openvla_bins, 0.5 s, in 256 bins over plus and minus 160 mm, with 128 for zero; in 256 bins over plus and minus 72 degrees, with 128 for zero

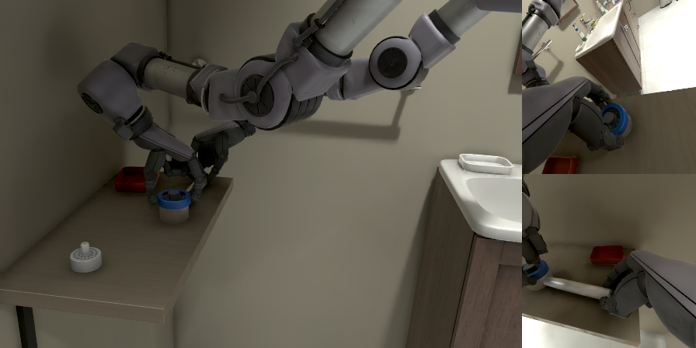R -125 5 1092, -17 94 -29, -97 -12 19, 15, tips 15 31 123, 22 60 124, 5 62 125, -12 43 55, -28 40 51. L -158 39 924, -4 93 36, -92 11 -39, 57, tips 15 -11 124, 24 -83 126, 5 -82 126, -11 -40 66, -27 -38 59. Base. Camera 415, 4 -93 -35

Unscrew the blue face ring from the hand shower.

128 128 128 128 128 128 0 128 128 128 128 128 128 128 128 128 128 128 128 128 128 128 128 128 128 130 88 114 99 130 103 122 127 140 126 128 140 124 128 128 125 128 128 126 128 128 128
